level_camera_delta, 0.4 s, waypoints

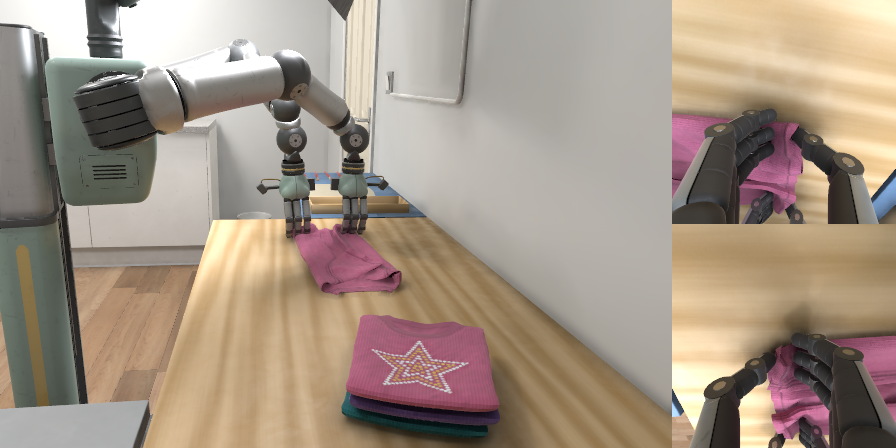R 48 378 1345, -1 100 -2, 21 -2 -98, 19, tips 0 -19 145, 23 17 147, 0 19 146, -23 18 146. L -94 378 1310, 6 100 0, -22 1 98, 20, tips 0 19 145, 23 -17 146, 0 -18 146, -23 -18 146. Base. Camera 398, 1 27 96, 100 -3 0

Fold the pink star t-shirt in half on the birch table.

R500503498500500500489t500505500i500495500m500493501r500494501 L501503498500500500490t500495500i500505500m500505501r500506500 B500500500
